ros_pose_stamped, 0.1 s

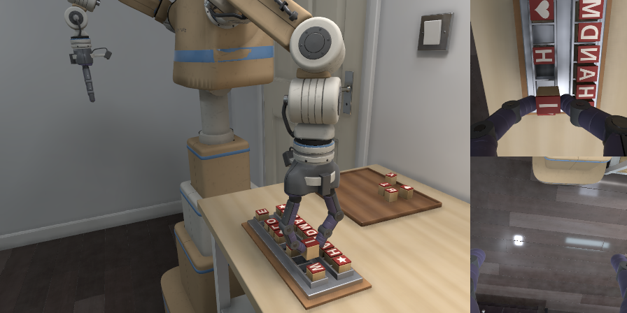R 388 -129 251, 0 0 -100, 0 100 0, 126, tips 0 -74 146, 0 74 147. L 114 701 76, 0 -1 -100, -100 7 0, 19, tips 0 18 145, 0 -18 146. Base. Camera 411 1083 395, -38 -86 -33, -91 42 -5
right_pose: {position: {x: 0.3880, y: -0.1291, z: 0.2514}, orientation: {x: 0.000, y: -1.000, z: 0.001, w: 0.001}}
right_gripper: {position: 0.1261}
right_thumb: {thumb_x: 0.0000, thumb_y: -0.0744, thumb_z: 0.1461}
right_index: {index_x: 0.0000, index_y: 0.0736, index_z: 0.1467}
left_pose: {position: {x: 0.1139, y: 0.7006, z: 0.0759}, orientation: {x: 0.683, y: -0.730, z: 0.001, w: 0.003}}
left_gripper: {position: 0.0186}
left_thumb: {thumb_x: 0.0000, thumb_y: 0.0176, thumb_z: 0.1452}
left_index: {index_x: 0.0000, index_y: -0.0175, index_z: 0.1459}
base: {forward: 0.0000, left: 0.0000, turn_left: 0.000}

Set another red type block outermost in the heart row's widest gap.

right_pose: {position: {x: 0.3881, y: -0.1293, z: 0.2513}, orientation: {x: 0.000, y: -1.000, z: 0.000, w: 0.001}}
left_pose: {position: {x: 0.1184, y: 0.7025, z: 0.0752}, orientation: {x: 0.676, y: -0.736, z: -0.002, w: 0.000}}
left_gripper: {position: 0.0039}
left_thumb: {thumb_x: 0.0000, thumb_y: 0.0057, thumb_z: 0.1408}
left_index: {index_x: 0.0000, index_y: -0.0015, index_z: 0.1398}
